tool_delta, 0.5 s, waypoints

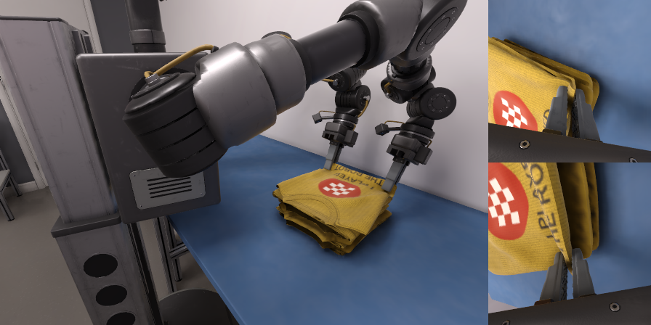R 352 293 507, -37 91 -21, 71 42 57, 8. L 249 293 637, -30 91 -29, 72 42 56, 8. Base. Camera 382, -1 40 92, 100 2 0

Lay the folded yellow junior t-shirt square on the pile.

R500501500501500501514 L499501500501501500515 B500500500
